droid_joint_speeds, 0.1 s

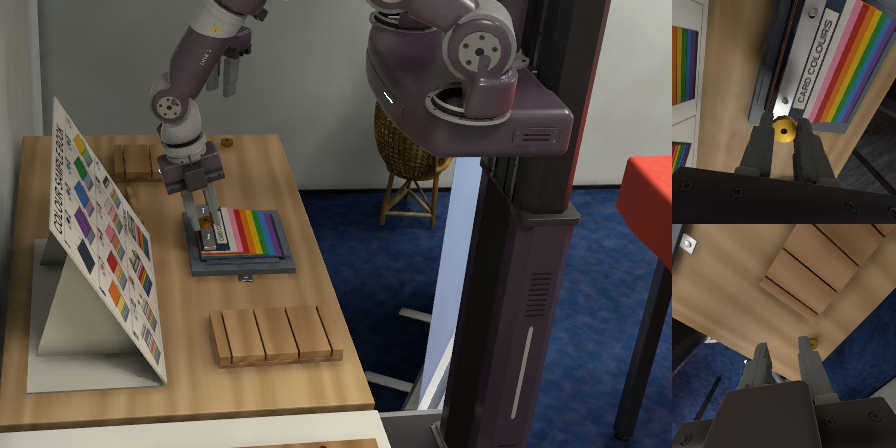R joints 19 19 44 99 2 17 -66, 375 -296 171, 2 0 -100, 71 -70 1, 30. L joints -16 58 20 74 7 42 106, 440 62 89, -26 -1 -97, -96 -10 26, 23. Torso joints 827. Base. Camera 628 1668 996, -22 -85 -49, -98 20 9

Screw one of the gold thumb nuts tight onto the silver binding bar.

[0.02, 0.01, -0.01, -0.02, 0.01, 0.02, -0.01, 0.68, -0.02, 0.08, 0.00, -0.06, 0.01, -0.03, 0.01, 1.00, 0.000, 0.000, 0.000, 0.00]
